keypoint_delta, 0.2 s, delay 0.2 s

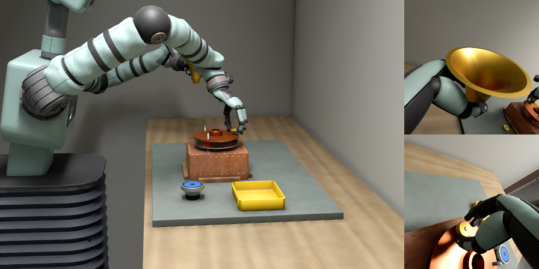R 85 381 1550, 0 100 0, 60 0 -80, 28, tips 13 20 104, 21 61 105, 5 61 106. L -23 285 1970, 9 31 -95, -100 0 -9, 28, tips 13 -19 104, 20 -58 105, 5 -60 105. Base. Camera 1363, 0 25 97, 100 1 0

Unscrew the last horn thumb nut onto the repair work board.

R500500501541501503458501496t501502500i500499500m500500500 L500499500515501501485501498t502487497i499507499m500506498 B500500500
